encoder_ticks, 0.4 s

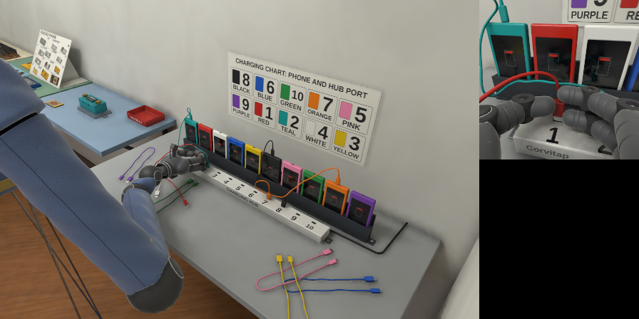R joints 18 29 -73 105 47 -27 116, 729 24 918, 94 29 -20, 28 -96 -4, 5, tips 0 -16 159, 15 7 162, -15 15 160. Torso joints 912. Base. Camera 39 -950 1661, 58 61 -54, 73 -69 1
2256,2381,1219,3241,2579,1740,3364,5,0,-16,159,15,7,162,-15,15,160,912,0,0,2048

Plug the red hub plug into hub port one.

2256,2378,1220,3235,2576,1742,3367,0,0,-4,152,15,-3,155,-15,6,156,912,0,0,2048
